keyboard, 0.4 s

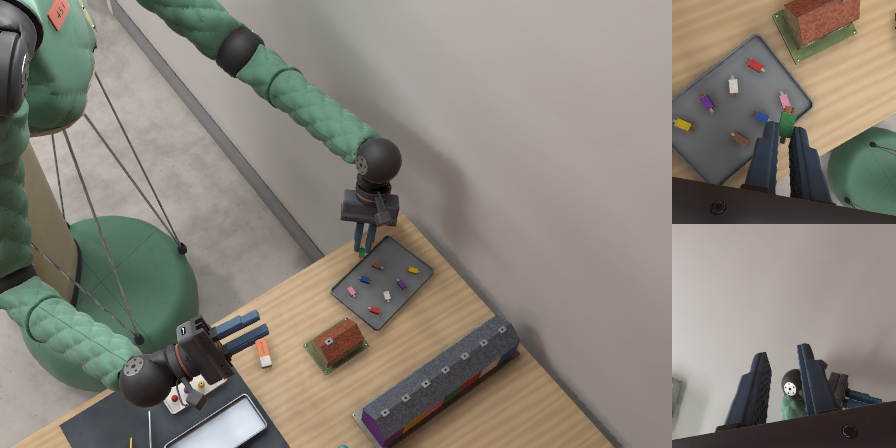R -88 1245 587, 88 -29 37, 42 85 -33, 24. L 106 1442 863, -9 93 -35, -100 -7 7, 11. Camera 1587, 3 84 53, 100 -4 0

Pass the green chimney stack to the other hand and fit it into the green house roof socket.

R> a5 f4 w20 k12 q3 l9 L> a48 r67 s52 k1 e9 j2 x11
